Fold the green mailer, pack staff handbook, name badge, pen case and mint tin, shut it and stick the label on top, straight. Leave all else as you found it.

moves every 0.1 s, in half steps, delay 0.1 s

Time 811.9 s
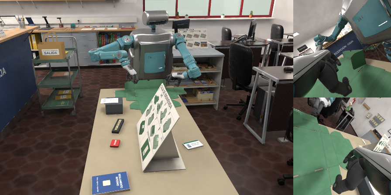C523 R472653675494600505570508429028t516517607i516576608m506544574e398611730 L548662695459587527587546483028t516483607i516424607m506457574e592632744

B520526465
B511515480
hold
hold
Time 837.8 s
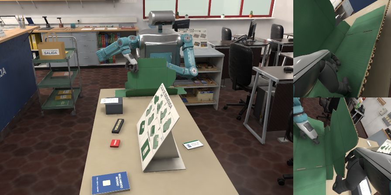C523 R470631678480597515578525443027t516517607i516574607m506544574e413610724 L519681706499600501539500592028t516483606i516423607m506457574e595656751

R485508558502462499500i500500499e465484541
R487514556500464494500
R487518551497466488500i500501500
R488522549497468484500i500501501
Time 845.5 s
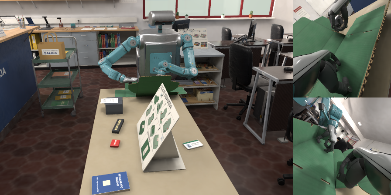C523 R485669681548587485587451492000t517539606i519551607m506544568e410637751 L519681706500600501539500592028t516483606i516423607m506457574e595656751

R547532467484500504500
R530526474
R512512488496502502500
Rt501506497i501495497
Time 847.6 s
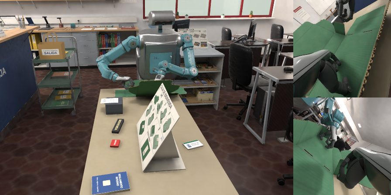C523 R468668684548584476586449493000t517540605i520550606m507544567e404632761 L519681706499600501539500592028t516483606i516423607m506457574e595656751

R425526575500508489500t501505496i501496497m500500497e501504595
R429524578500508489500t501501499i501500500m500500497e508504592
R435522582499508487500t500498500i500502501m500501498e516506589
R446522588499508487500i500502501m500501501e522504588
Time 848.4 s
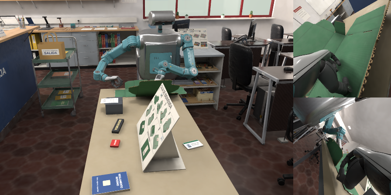C523 R446677719557575467576436486000t517539604i520551606m507544565e410634799 L519681706499600501539500592028t516483606i516423607m506457574e595656751

R566520511t502514492i502487491m500500497e518512516
R546512490t502509495i502492495m500500497
R523496458t501504497i501496497m500500497
R514484429502496499500t500502499i501498499m500501497
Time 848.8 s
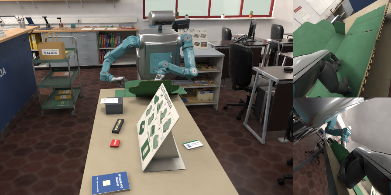C523 R457680724557576468576437485000t518541604i520550606m507544564e414635805 L519681706500600501539500592028t516483606i516423608m506457574e595656751

R520478413504490500500t498510495i502492494m500501499
R529480420510480502500t498514491i503488490e460498395 Li499491504
R536474441512472503500t500509494i503491493m500501498
R546476455516468506500t499505497i502495497
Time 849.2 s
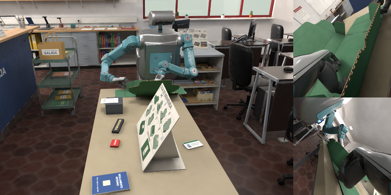C523 R462676710558577474577438488000t519540604i519551606m507545562e408636789 L519681706499600501539500592028t516483606i516423608m506457574e595656751

R555482466517466510500t498500499i501499499
R561488481516468513500t498497501i500503501
R565494494517468515500t498497501m500499503
R563500506517468515500m500499505
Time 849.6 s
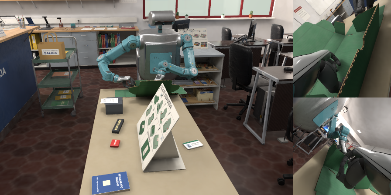C523 R473672704556583497583444500000t518539604i521551606m507546560e404633767 L519681706500600501539500592028t516483606i516423608m506457574e595656751

R560506518514468513500t501505498i501495497m500499506
R555512533515470511500t502513493i503488492m500499504
R547518545515474511500t503518489i503484488m500500501
R534518544512482508500t502514492i502488492m500500497 Li498491504
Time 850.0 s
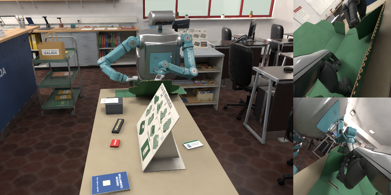C523 R485673709546587519586451514000t518539604i520551606m507544566e408636753 L519681706500600501539500592028t516483606i516423608m506457574e595656751

R517510525506492504500t501510495i502492496
R506504508t501505497i502496498
Rt501501499i501500500m500501497
Rt500498500i500502501m500501498
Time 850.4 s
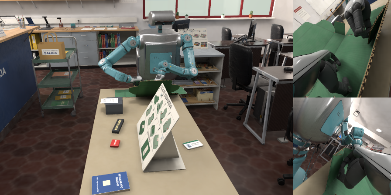C523 R489675716540587528587454519000t518540605i520550606m507544563e410638752 L519681706500600501539500592028t516483606i516423608m506457574e595656751

Rm500500502
Rm500499504
Rt501505498i501496498m500499505
Rt502513493i502489493
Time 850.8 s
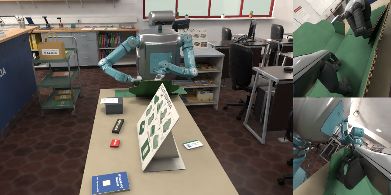C523 R489675716541587528587454518000t518538605i520552606m507545564e410638752 L519681706499600501539500592028t516483606i516423608m506457574e595656751

Rt503517489i503485489m500500501
Rt502513492i502489492m500500497 Li499492504
Rt502508495i503492495
Rt501504498i502496498
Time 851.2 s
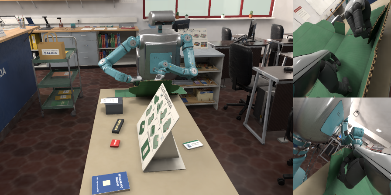C523 R489675716541587528587454518000t517541604i520550606m507544565e410638752 L519681706499600501539500592028t516483606i516423607m506457574e595656751

Rt501499500i501500500m500501497
Rt500497501i500503501m500501498
Rm500500501
Rt500500499i499500500m500499504
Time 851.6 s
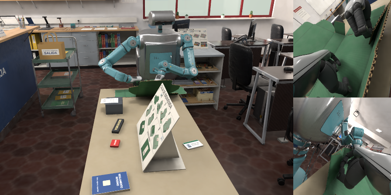C523 R489675716541587528587454518000t518539604i521551607m507545562e410638752 L519681706500600501539500592028t516483606i516423607m506457574e595656751

Rt501509495i501492495m500499505
R494498492t502516491i503485490m500500502
R477486471t503516491i504486490m500501499
R457478455t502511494i503490493m500500497
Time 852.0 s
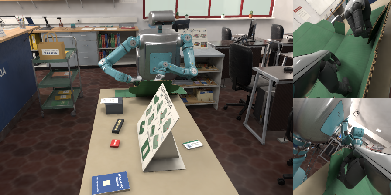C523 R489675715541587528587454518000t517540603i520551606m507544566e410638752 L519681706499600501539500592028t516483606i516423607m506457574e595656751

R441478458t502506496i502493496m500500497
R432482468t501502499i502497499m500500497e484470492
R426484475t500497501i500502501m500501497e479466496
R429486486500502500500m500501500 Li498492504
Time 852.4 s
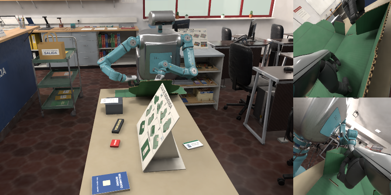C523 R478670707541587527587454518000t517540604i520551606m507544562e408634749 L519681706500600501539500592028t516483606i516423607m506457574e595656751

R447488509494508500500m500500503
R465488530489512500500t501504498i501496497m500499505e453432548
R475488539487512501500t502512493i503489492e452414551
R488492538489512500500t503518489i504484488m500500501e464430550
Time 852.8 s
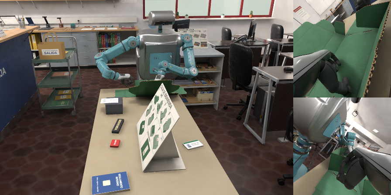C523 R466667709542588522588454516000t517539604i520552607m507545564e401624755 L519681706500600501539499592028t516483606i516423607m506457574e595656750

R498496538490512498500t502513492i503488492m500500497e483474557
R501500539490510498500t502509495i502492495e495512571 Li498493505
R500500541488512498500t501505498i501495498m500500497e505532585
R510506550485516500500t501501500i501499500m500501497
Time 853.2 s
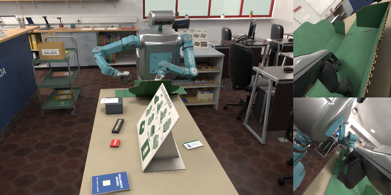C523 R465666716544589510588455512000t517540604i519551606m507544563e396616767 L519681706500600501539499592028t516483606i516423607m506457574e595656751

R524512557483520501500t501499501i501500501m500501499
R540520544488514498500m500500503
R551526522496506500500m500499505
R547526504t500504498i500497498m500499505
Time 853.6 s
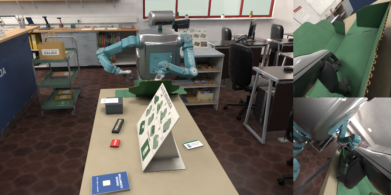C523 R470668726545589495589456506000t518539605i520551608m507545562e400623787 L519681706499600501539500592028t516483606i516423608m506457574e595656750

R535520496t501511494i501490493
R520504485t502517489i503485488m500500501
R509492475t502513492i502489491m500500497
R504486468t502508495i502493495
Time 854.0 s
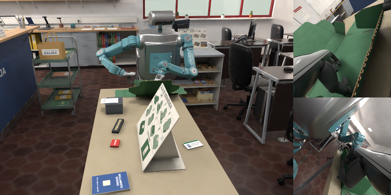C523 R477672726544590495590456506000t517541604i520550607m507544567e400625783 L519681706499600501539500592028t516483606i516423608m506457574e595656750

R504488468t501503497i501497497e494494466
R501492478t501499500i501501500m500500497e495494478
Rt500497501i500502501m500501498e498496490 Li499492504
Ri500502501m500501501
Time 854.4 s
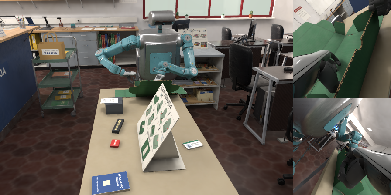C523 R478669721544590495590456506000t517540604i520551606m507544563e399624777 L519681706499600501539500592027t516483606i516424608m506457574e595656751

Rm500500504
Rt501507497i501493496m500499505
Rt503515491i503486490
R502504499t503518489i503484488m500500501
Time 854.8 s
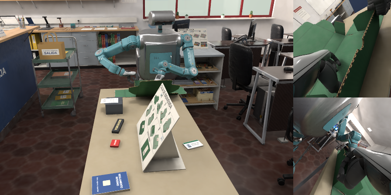C523 R478668720544589495590456506000t517539605i520551607m507544564e399624777 L519681706500600501539500592028t516483606i516423608m506457574e595656751

R490506508t502514492i502489491m500500501
R469506524t501500499i501503498m499500502 Li499492503
R444500528t499484502i498520501m499499507
R427488518t498475502i497524502m500500506
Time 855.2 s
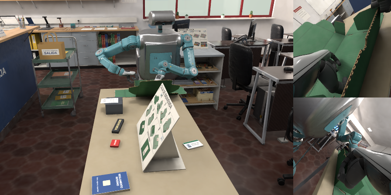C523 R475669723544590495590456506000t517540604i520552606m507544565e400624781 L519681706499600501539500592028t516483606i516423607m506457574e595656751

R430478499t498480503i497522502m500500506
R449474478500498504500t500488501i498511500m500500504e491482493 Li498493504
R467472462499496509500t500496500 Lt499501500
R471474456499496509500t500499499i499501500
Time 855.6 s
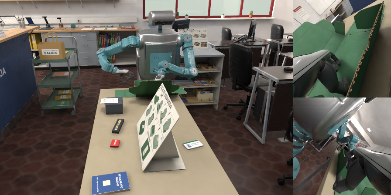C523 R462665724544590494590457506028t516517607i517577608m506543573e400622787 L519681706500600501539499592028t516482606i516423607m506457574e595656751

R470478454498498510500
R471486451498498510500i500499500
R470496450499498509500 Li498493505
R469506448499498507500t500501500
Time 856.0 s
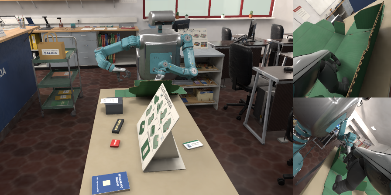C523 R456660714537593494593463509029t516517607i516578608m506543574e397618778 L519681706500600501539499592028t516483606i516423607m506457574e595656750

R469510448497498508500i500499500e492470449
R469510448498498510500e492464449
R470514450498498510500e494458448
R473518451499498507500e497458447
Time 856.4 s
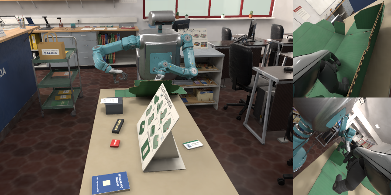C523 R449661704532595494594469511027t516517607i516577608m506543574e395612768 L519681706500600501539500592028t516483607i516423607m506457574e595656750

R473526457499498507500e501454445 Lt501500500
R477538466498498510500e503442445
R478548479498498510500e507428440
R482556488498500510500
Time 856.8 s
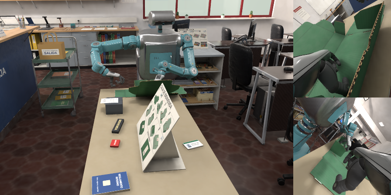C523 R443667695527596493596474513027t516518607i516576608m506543574e395601756 L519681706500600501539500592028t516483607i516423607m506457574e595656750

R489546494499500507500
R496526500
R499508498
hold
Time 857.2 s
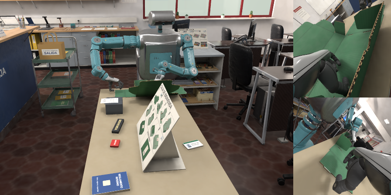C523 R441675694522597493597479514027t516518607i516576608m506543574e397592746 L519681706500600501539500592028t516483607i516423607m506457574e595656750

hold
R501510497
R501522497
R500528496
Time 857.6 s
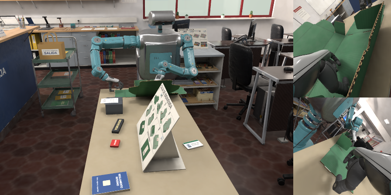C523 R441677694522597492597479513027t516518607i516576608m506543574e398592746 L519681706500600501539500592028t516483607i516423607m506457574e595656750

R503526497
R507518497498498501500
R511508500
R514504503t500499500
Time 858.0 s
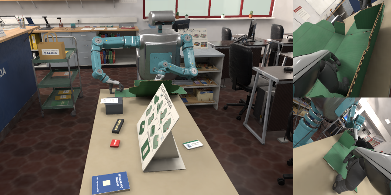C523 R442681694522597492597480514027t516518606i516576608m506543574e400591741 L519681706500600501539500592028t516483607i516423608m506457574e595656750

R514502503e498508505
R512494502501500497500e495508509
R512484502502500495500e494506516
R514472503501500493500t501502499
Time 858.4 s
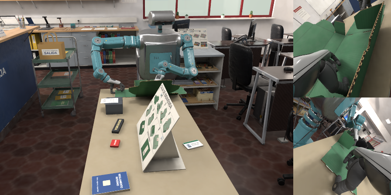C523 R443680694522597492597480514030t516515607i516576608m506543574e399592742 L519681706500600501539500592028t516483607i516424607m506457574e595656750

R517464504501500493500
R521460504502498490500t500504498
R528456504502498488500t499505498 Li499491504
R533450506502498488500t499506498
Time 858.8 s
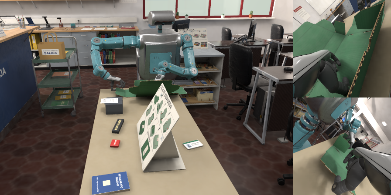C523 R445672694526596492596475514031t517514608i516576608m506543574e397594747 L520681705500600501539500592028t516483607i516424607m506457574e595656751

R537446506499498487500t499506498
R542444506495498489500
R549446508494498492500 Li498491504
R558450508495498493500t499501499
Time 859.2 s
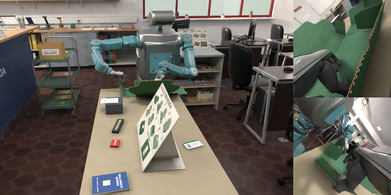C523 R453661695533594490594468516025t516519606i516576608m506543574e395599754 L520681706500600501539500592028t516483607i516424607m506457574e595656751

R562456509493500494500
R567462509491500495500t500499500 Lt499500500
R568468508492500497500
R571476509493500499500
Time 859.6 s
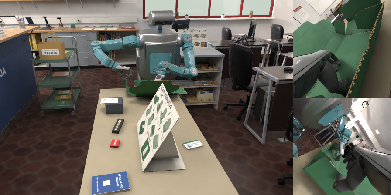C523 R467652697536592486592467518025t516520606i516576608m506543574e395602757 L520681706500600501539499592028t516483606i516423607m506457574e595656751

R573486508493500499500t500499500
R573494508t500498501
R568500508
R542504506499500498500
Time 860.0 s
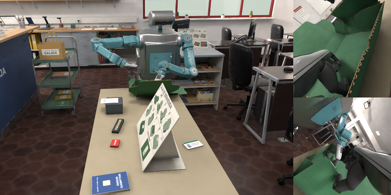C523 R482648699536592482593467519027t516518606i516576608m506543574e396594751 L520681706500600501539500592028t516483606i516423607m506457574e595656751

R513504501
R499502498t501499500
Lt501500500
Li498491505
R488482497
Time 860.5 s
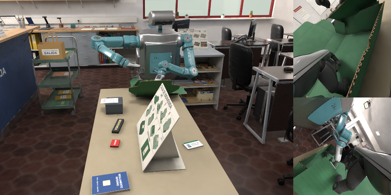C523 R486649699537591482592467520028t516517607i516576608m506543574e398590746 L520681706500600501539500592028t516483606i516423607m506457574e595656751

R469446493
R474448494503508503500
R503488501508520510500
R531524507514530513500
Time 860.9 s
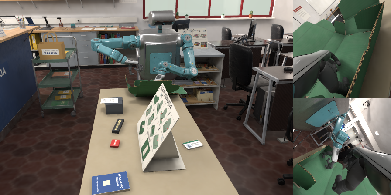C523 R482641699536592481593467517028t516517607i516576608m506543574e396596752 L520681706500600501539500592028t516483606i516423607m506457574e595656751

R538538508515534515500t500501500e510460472
R535540507515534515500e514452457
R530544505514534513500
R524548501514532513500
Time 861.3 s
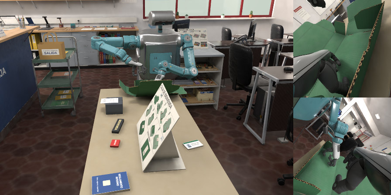C523 R488647701521597485597477493028t516517607i516576608m506543574e397589747 L520681706500600501539500592028t516483606i516423607m506457574e595656750

R516548502514530513500e536452441
R512548503514530512500e524496455
R507552501514534512500e518526460
R506554498514534513500e521532457
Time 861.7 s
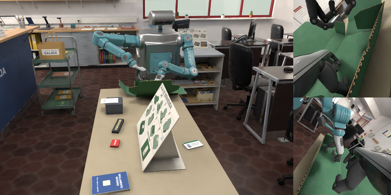C523 R491657702509599492595489470027t516518607i516576608m506543574e404580735 L520681706500600501539500592028t517483606i516423607m506457574e595655751

R507554495514534513500e528526453 Le497506497
R507560495512530512500e537518448 Li499490504
R507574497505518507500e541524448
R506582500e537528454
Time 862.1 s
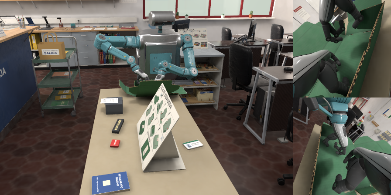C523 R493669702498600501585502448027t516518607i516576608m506543574e410585725 L520681706500600501539500592028t517483606i516424607m506457574e595656750

R506570500e531528465
R504548498502500499500e521520478
R500524500e512506488
Ri499503502
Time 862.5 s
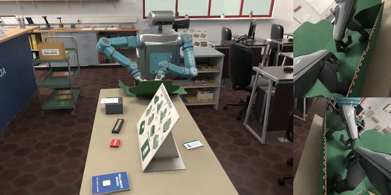C523 R494682702498600501584503446026t516518606i517574606m506543574e417589717 L520681706500600501539499592028t517483606i516423607m506457574e595656751

Rt501499500
Ri499503503 Li499492505
L500516500t499499500i499496504
Rt501498501i499504504 L500484500t500495500i500503502
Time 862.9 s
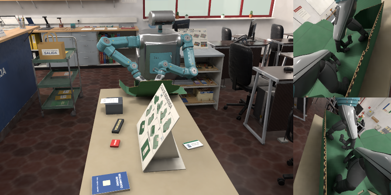C523 R494682702498600501584503445026t516518606i517575606m506543574e417588717 L520681706500600501539500592028t517483606i516423607m506457574e595656751

L500440500i500505501
Ri499505504 L512406493502506506500t501496500i501503498
L530400489502512514500e534468468
Ri499506504 L559426481500518522500i501505499e577474487
